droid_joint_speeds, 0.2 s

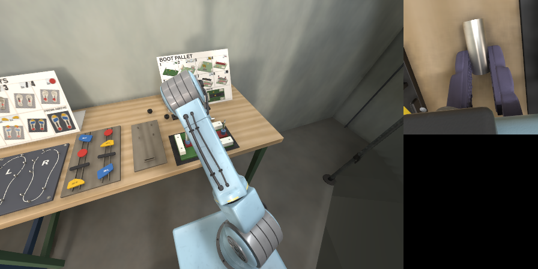R joints -18 48 -31 89 -20 54 77, 632 -97 875, 0 -46 -89, -100 1 0, 15. Torso joints 460. Camera 15 158 1448, 65 -23 -73, -34 -94 0

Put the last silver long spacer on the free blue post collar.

[0.15, -0.22, 0.13, 0.00, 0.06, 0.17, -0.26, 1.00, 0.000]
